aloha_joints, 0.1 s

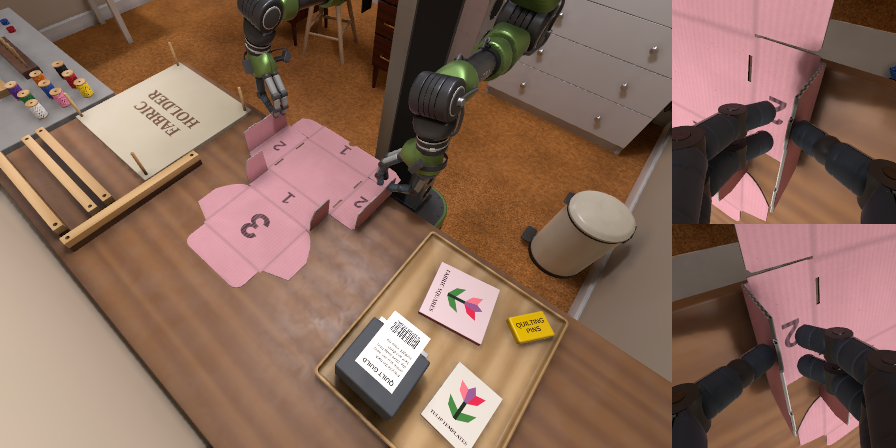R joints 2 -21 119 -13 -92 -84, 360 -192 78, 18 44 -88, 6 89 46, 14, tips 0 -15 144, 12 16 147, -12 16 147. L joints -1 -21 119 -13 -92 -82, 361 179 78, 17 -45 -88, -5 89 -46, 11, tips 0 13 143, 12 -14 147, -12 -14 147. Torso joints 739. Base. Camera 824 408 690, -41 -34 -84, -65 76 1
[-0.021, -0.363, 2.073, -0.233, -1.612, -1.433, 0.08, 0.000, 0.013, 0.143, 0.012, -0.014, 0.147, -0.012, -0.014, 0.147, 0.034, -0.369, 2.075, -0.227, -1.598, -1.473, 0.11, 0.000, -0.015, 0.144, 0.012, 0.016, 0.147, -0.012, 0.016, 0.147, 0.739, 0.000, 0.000, 0.000]

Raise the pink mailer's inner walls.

[-0.159, -0.296, 1.994, -0.371, -1.713, -1.394, 0.11, 0.000, 0.021, 0.146, 0.012, -0.009, 0.147, -0.012, -0.009, 0.147, -0.112, -0.307, 2.001, -0.374, -1.695, -1.426, 0.13, 0.000, -0.022, 0.146, 0.012, 0.011, 0.147, -0.012, 0.011, 0.147, 0.739, 0.000, 0.000, 0.000]
